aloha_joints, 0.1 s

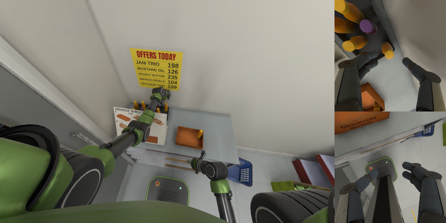R joints -12 -40 137 27 -74 110, 264 -158 161, 15 -15 -98, -25 -96 11, 53, tips 0 -36 145, 12 34 147, -12 34 147. L joints -5 36 52 22 -44 143, 770 133 156, 17 0 -99, 85 -50 15, 53, tips 0 36 146, 12 -34 146, -12 -35 146. Torso joints 812. Base. Camera 105 11 948, 57 9 -82, 16 -99 0
[-0.088, 0.628, 0.915, 0.388, -0.760, 2.503, 0.42, 0.000, 0.036, 0.146, 0.012, -0.034, 0.146, -0.012, -0.035, 0.146, -0.216, -0.693, 2.392, 0.465, -1.299, 1.925, 0.42, 0.000, -0.036, 0.145, 0.012, 0.034, 0.147, -0.012, 0.034, 0.147, 0.812, 0.000, 0.000, 0.000]

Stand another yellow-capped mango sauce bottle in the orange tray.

[-0.089, 0.626, 0.912, 0.388, -0.754, 2.502, 0.42, 0.000, 0.036, 0.146, 0.012, -0.035, 0.146, -0.012, -0.035, 0.146, -0.216, -0.693, 2.392, 0.465, -1.299, 1.925, 0.43, 0.000, -0.036, 0.145, 0.012, 0.034, 0.147, -0.012, 0.034, 0.147, 0.812, 0.000, 0.000, 0.000]
